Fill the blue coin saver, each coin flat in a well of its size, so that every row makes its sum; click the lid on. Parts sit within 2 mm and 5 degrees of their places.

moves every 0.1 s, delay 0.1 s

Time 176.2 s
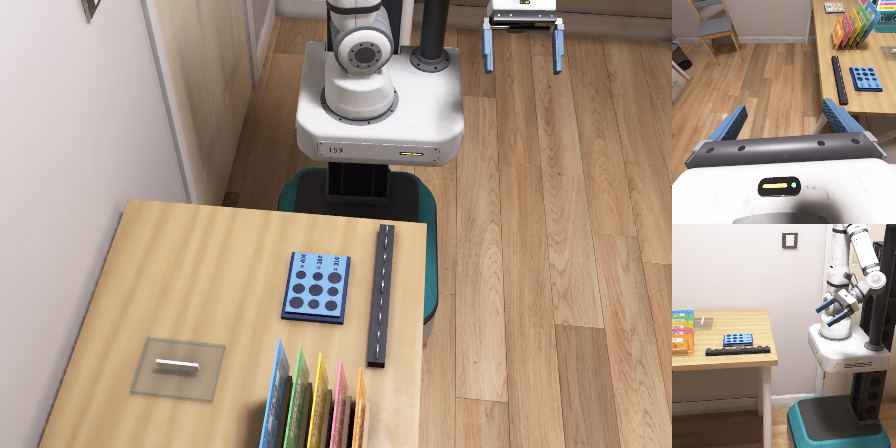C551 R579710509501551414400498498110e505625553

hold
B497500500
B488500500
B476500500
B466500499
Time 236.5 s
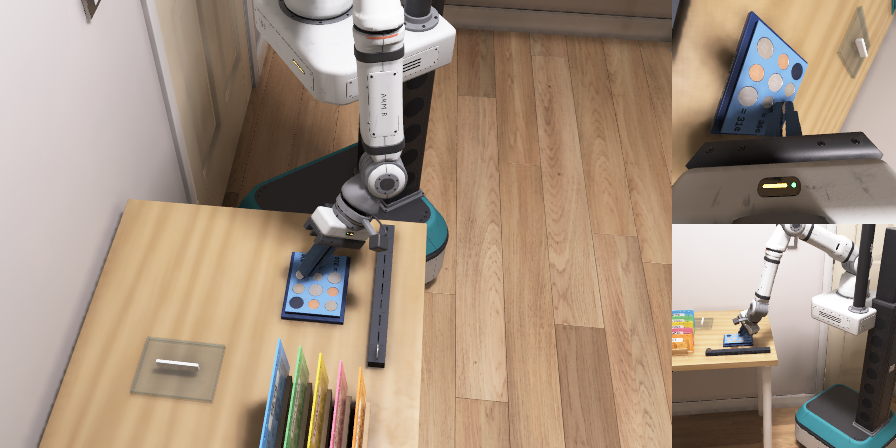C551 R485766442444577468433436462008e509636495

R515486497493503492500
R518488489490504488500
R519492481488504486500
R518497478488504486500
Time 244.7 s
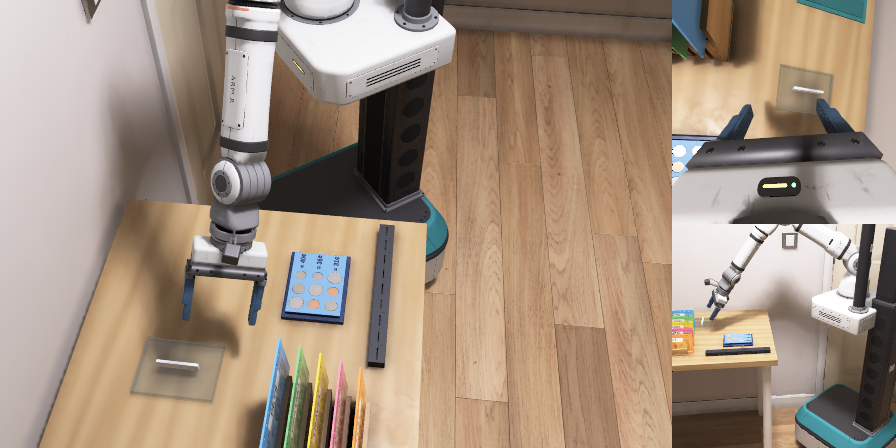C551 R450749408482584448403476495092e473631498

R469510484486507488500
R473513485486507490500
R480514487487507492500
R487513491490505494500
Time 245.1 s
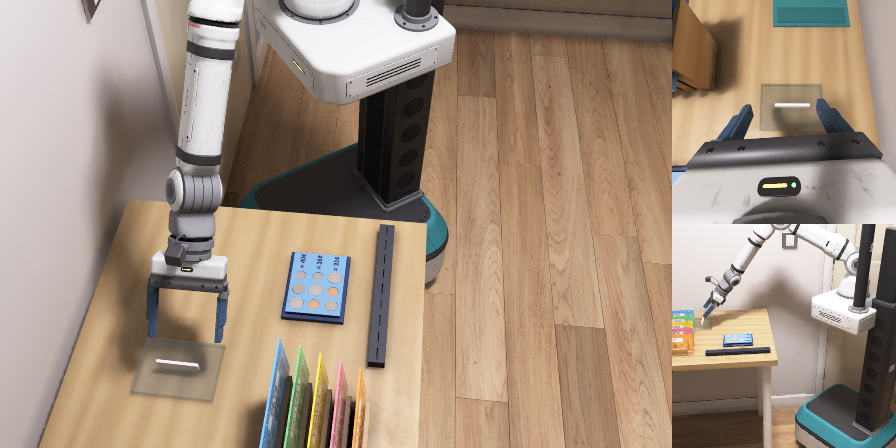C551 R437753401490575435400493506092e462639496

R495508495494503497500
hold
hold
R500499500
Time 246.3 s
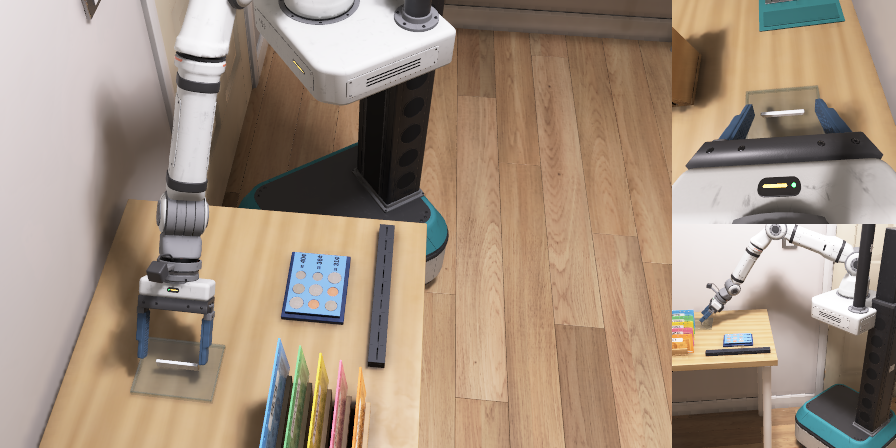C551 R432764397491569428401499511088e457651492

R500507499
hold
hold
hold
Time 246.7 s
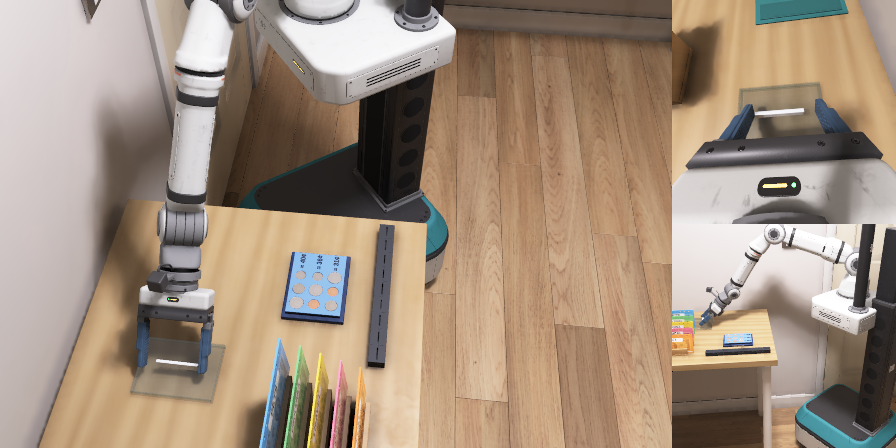C551 R432768396491568428401499511088e457655491

R504500500500500500496
R506500499500500500460
R506500499500500500460
R502500500500500500460
R500500501500500500460
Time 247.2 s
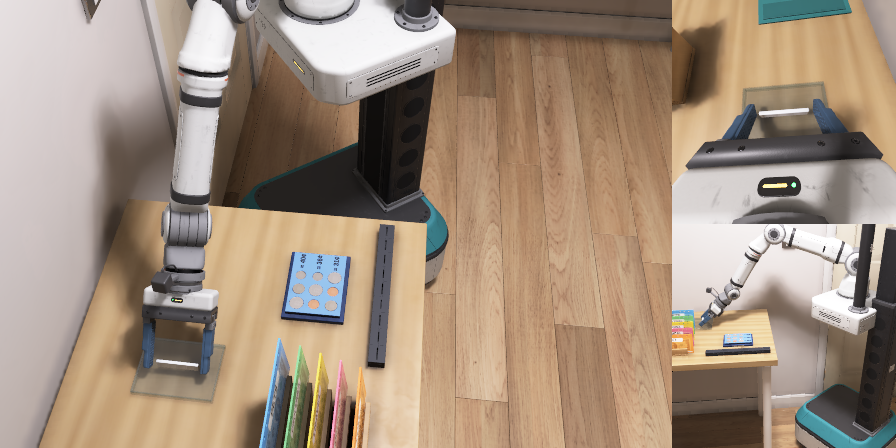C551 R433768396491568428401499511078e458654491

R500500500500500500460
R500500500500500500490
R500499500500500500490
R500492500500500500490
R500485500500499500500
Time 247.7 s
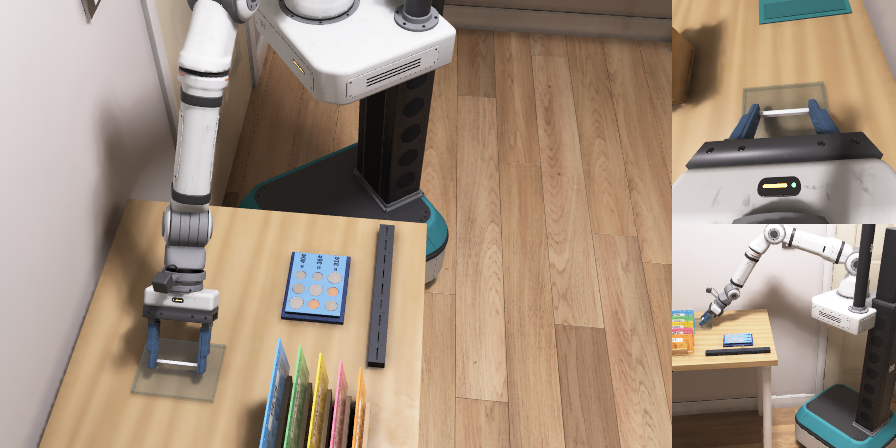C551 R433768396491568428401499511069e458654491

R503481502499494501500
R507483505498488502500
R514487510498484502500
R521489514499482501500
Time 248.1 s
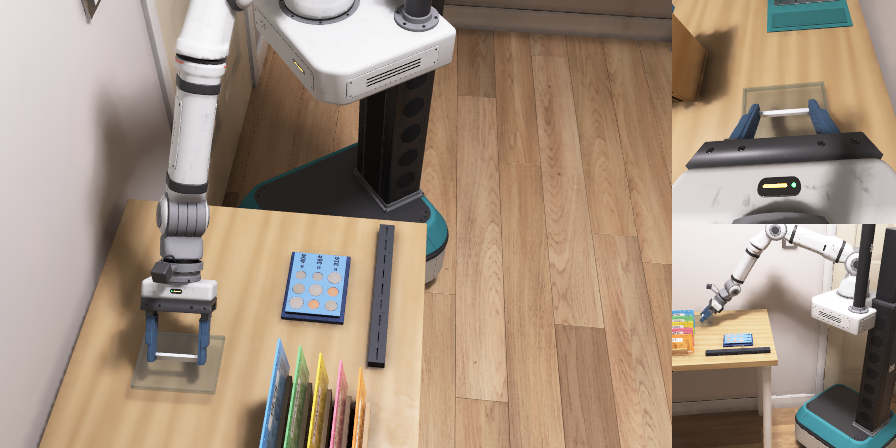C551 R435762397496568426400498504069e457649493

R527492519500481500500
R529493521500480499500
R530494522501480499500
R530493522501480499500
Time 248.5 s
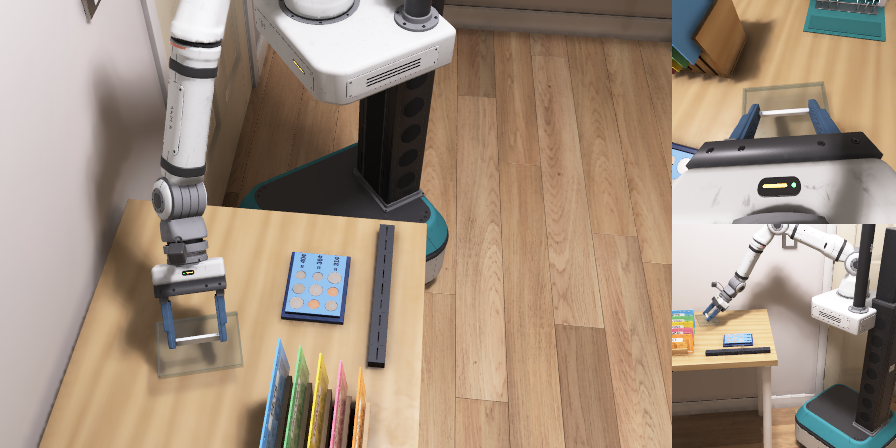C551 R444758404514567427402496478069e456644496

R531493522501480499500
R531495522501480499500
R530496522501480499500
R530496522501480499500
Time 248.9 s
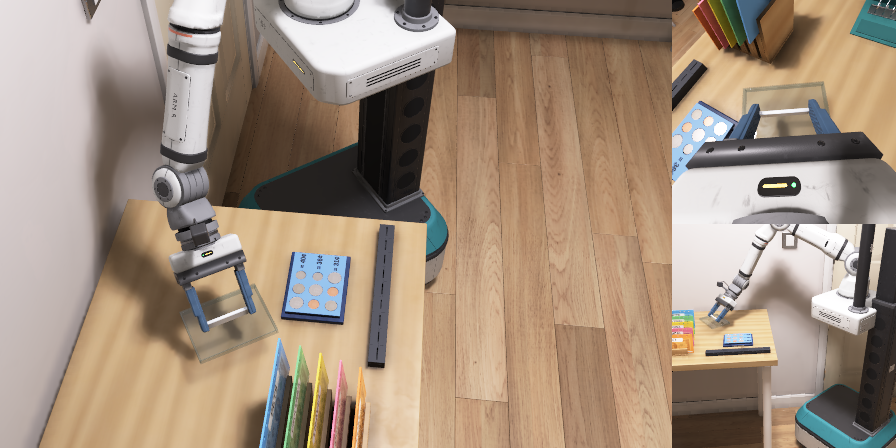C551 R456756413533568434412498453069e456640498

R530496521501480499500
R530496521501480500500
R530498521500481500500
R529498521500481500500
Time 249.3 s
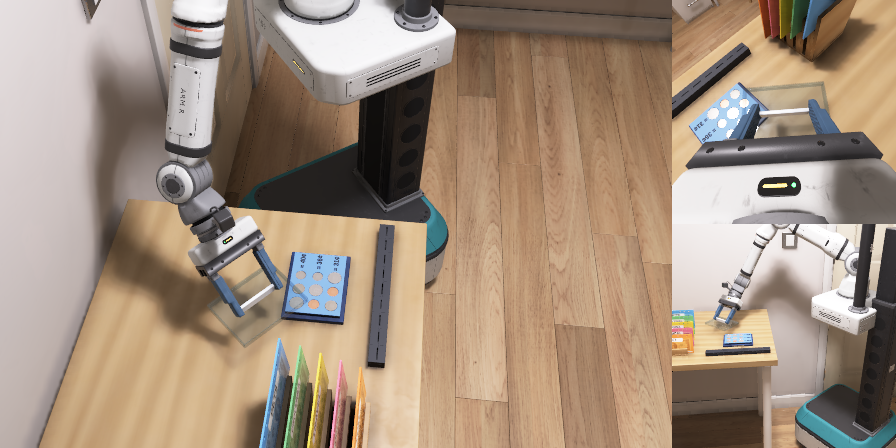C551 R468755421550568447428499431069e457637499

R528499521501480499500
R527499520501480500500
R527501519501480500500
R526501518500481500500
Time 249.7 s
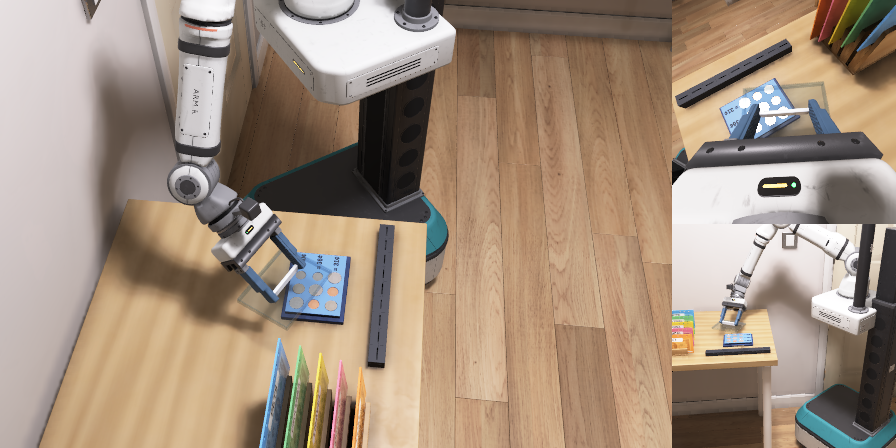C551 R479755430562569463449499414069e460637498

R523502517501481499500
R520503515501481500500
R515504511500481501500
R510505507499482501500
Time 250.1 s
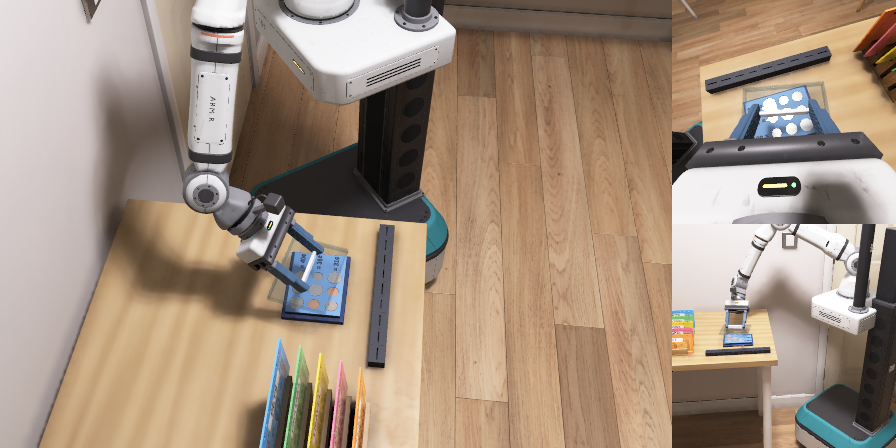C551 R489756436570569481474500404069e463638496

R505509503
R501513501500496500500
R500509500
hold
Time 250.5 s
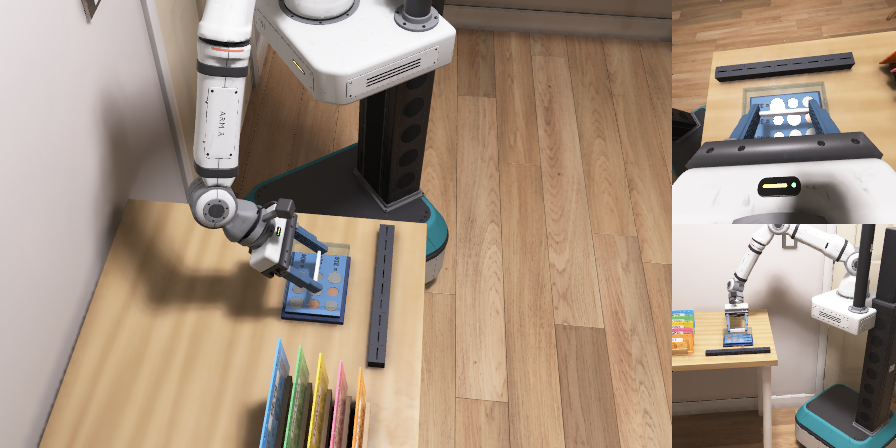C551 R491759438571570492490500401069e465643493

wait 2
R500500500
hold
R499504500
R498507500499500500500
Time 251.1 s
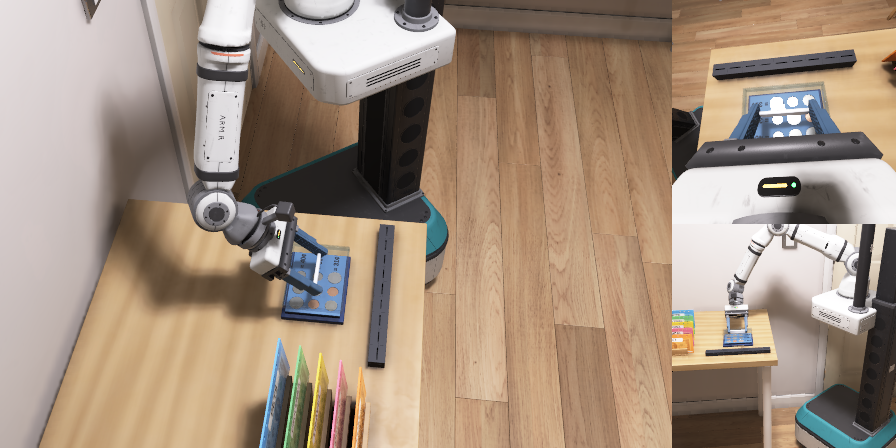C551 R491760438571570492490499401069e464644493

R498509500
R499508501499500500500
R500507501
R501507500
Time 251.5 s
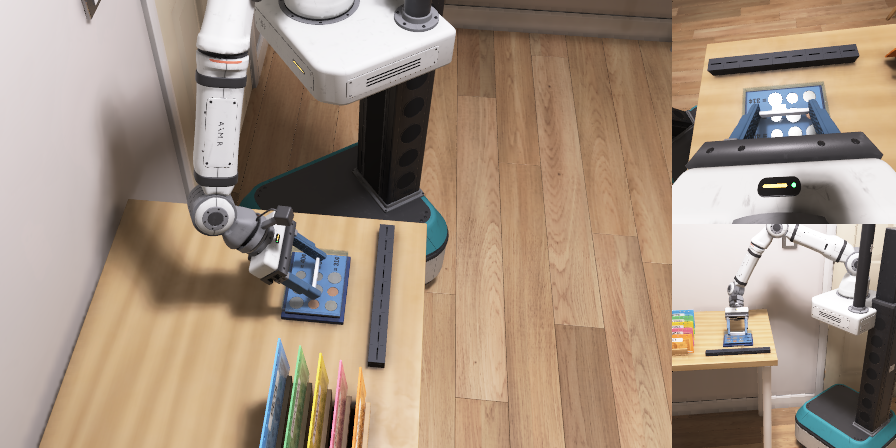C551 R491764438571570492490498401069e464646492

R501506499
R501507500
R501506500
R502508500
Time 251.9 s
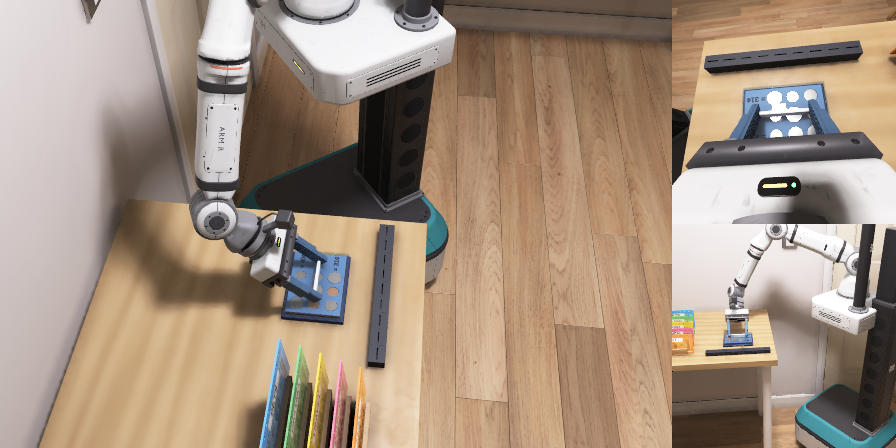C551 R491766438571569492490498401069e464648491

R503510500500500501500
R503512499
R504512499
hold
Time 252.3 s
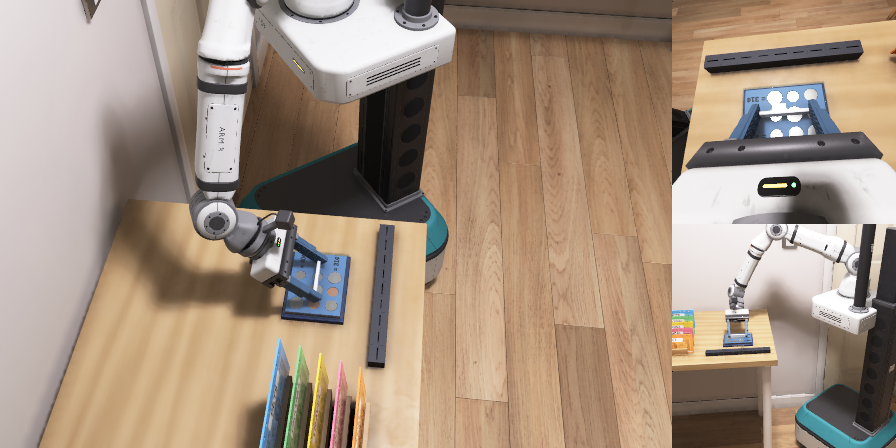C551 R491766438572569492490498401069e464649491

hold
R502507499
R500503500
R500500500
R499498500
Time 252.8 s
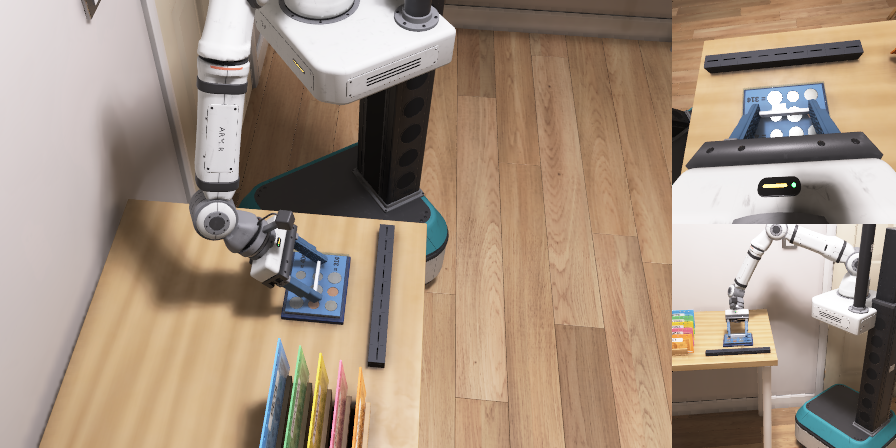C551 R491766438572569492490498401069e464648491

hold
hold
R499499500500500501523
R499498500
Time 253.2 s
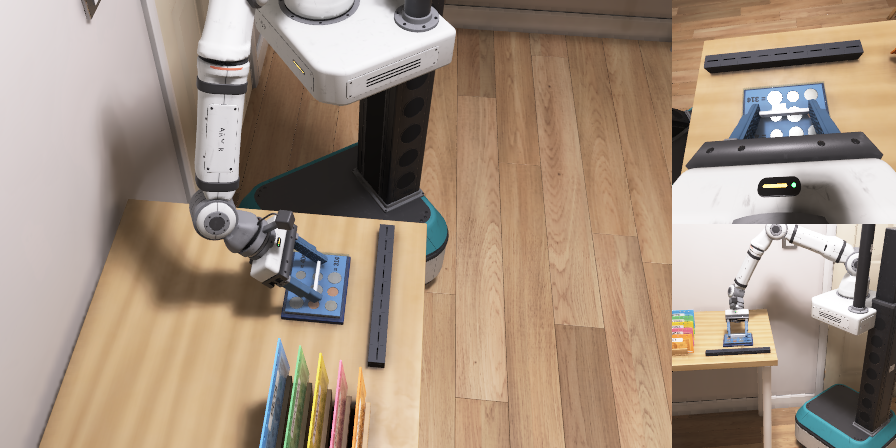C551 R491766438571569492490498401069e464648491

R497493500
R495487500
R490477501
R484469502
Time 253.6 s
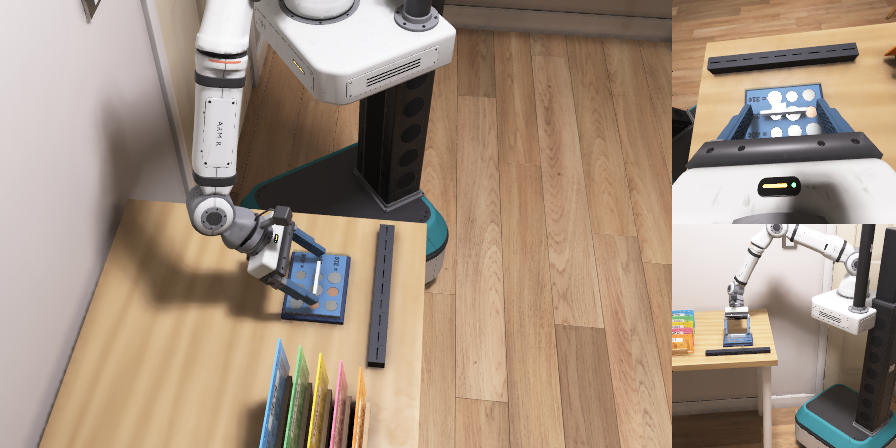C551 R490762438571570492490498401092e463646492

R477463503
R473463504
R473465503
R476470503
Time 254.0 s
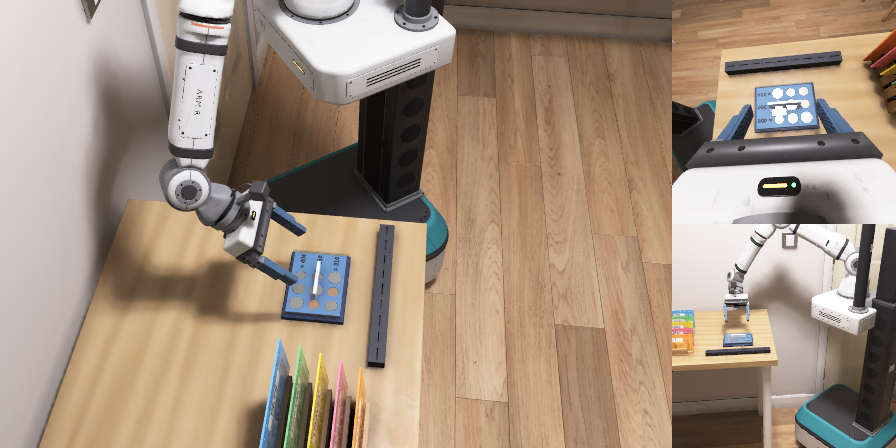C551 R480748439571570491490498401092e460637498

R482477502
R488485502
R494493500
R498498500
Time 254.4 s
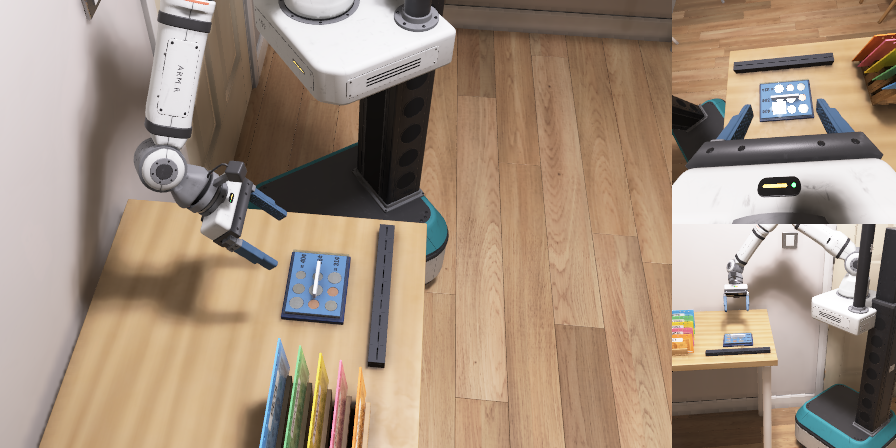C551 R474740440571570492490498401092e457631502

R500500500
hold
hold
hold
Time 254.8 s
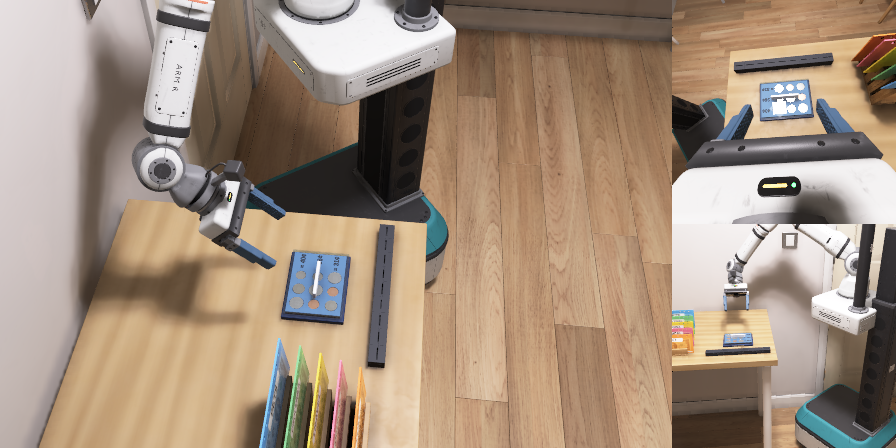C551 R473740440571570492490498401092e457631503

hold
hold
hold
hold
